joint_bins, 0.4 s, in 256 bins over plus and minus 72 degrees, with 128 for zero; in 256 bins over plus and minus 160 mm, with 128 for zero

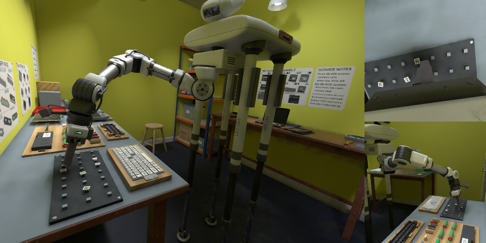R joints 46 109 -111 105 -90 57 -120, 794 18 32, 27 0 -96, -1 -100 0, 0. Torso joints 607. Base. Camera 803 602 284, -59 -78 -21, -81 59 8

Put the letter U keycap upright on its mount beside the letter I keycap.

118 121 130 103 151 149 106 1 128 128 128 128
